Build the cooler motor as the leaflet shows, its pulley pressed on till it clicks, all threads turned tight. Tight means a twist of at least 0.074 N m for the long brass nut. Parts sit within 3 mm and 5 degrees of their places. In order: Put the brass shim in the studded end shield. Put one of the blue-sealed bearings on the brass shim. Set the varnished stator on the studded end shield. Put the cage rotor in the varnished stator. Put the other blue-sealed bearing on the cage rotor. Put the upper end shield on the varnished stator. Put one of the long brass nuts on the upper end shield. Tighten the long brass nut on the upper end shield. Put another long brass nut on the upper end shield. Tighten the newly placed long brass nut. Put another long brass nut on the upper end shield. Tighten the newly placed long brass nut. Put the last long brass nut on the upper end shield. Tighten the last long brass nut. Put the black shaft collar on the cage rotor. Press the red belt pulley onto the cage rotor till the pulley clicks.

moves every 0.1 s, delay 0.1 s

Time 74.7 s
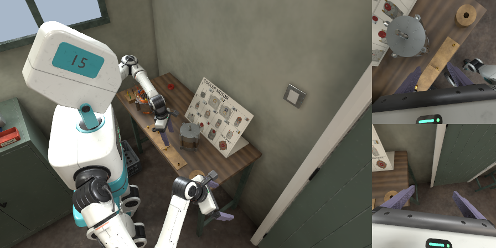C547 R536716347558579519532500405128e470700276 L474749452514599497481500402088e423668517

L488534497502501510460
L494527499501501507460
L498519499500500503460
L500511500500500500466
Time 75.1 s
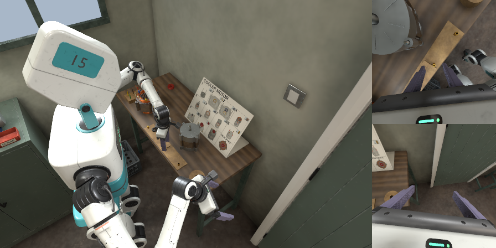C547 R536716347558579519532500405128e470700276 L469762451500600500480500402058e430675512

L501505500
L500501500
hold
hold
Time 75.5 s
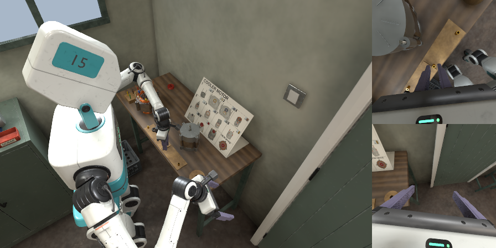C547 R536716347558579519532500405128e470700276 L469765451500600500480500402024e431676512

hold
L500504500500503500500
L500509500500506500500
L500511500
L500510500500501500476
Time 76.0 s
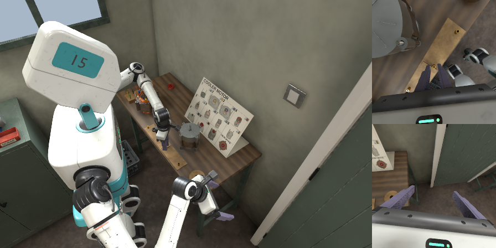C547 R536716347558579519532500405128e470700276 L469766451500600500476500403024e431677512

L500506500
hold
hold
hold
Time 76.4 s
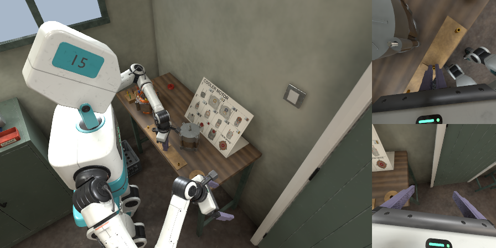C547 R536716347558579519532500405128e470700276 L469769451500600500475500403009e431678511

hold
L500494501500499500500
L500487501500496500500
L502477500500486500500e500487502
L505469500500474500500
